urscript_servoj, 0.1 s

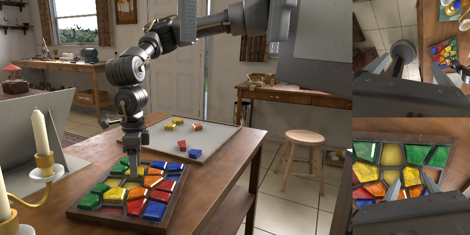R joints 80 33 -108 94 -68 -10 -22, 507 -258 47, 0 0 -100, -15 -99 0, 59. L joints 147 19 -124 125 -49 37 -137, 401 148 418, 0 0 -100, 49 -87 0, 110. Torso joints 786. Base. Camera 506 419 406, -17 -94 -29, -98 18 0
servoj([1.3986, 0.5783, -1.8767, 1.6359, -1.1799, -0.1706, -0.3784]) # right
rq_move(118) # right
servoj([2.5731, 0.3282, -2.1650, 2.1850, -0.8521, 0.6509, -2.3889]) # left
rq_move(0) # left
set_torso([0.786])
set_base([0.000, 0.000, 0.0000])

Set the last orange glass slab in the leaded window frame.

servoj([1.4500, 0.5984, -1.8918, 1.6915, -1.1959, -0.1460, -0.3517]) # right
servoj([2.5744, 0.3286, -2.1648, 2.1842, -0.8526, 0.6528, -2.3896]) # left
set_base([0.000, 0.000, 0.0003])
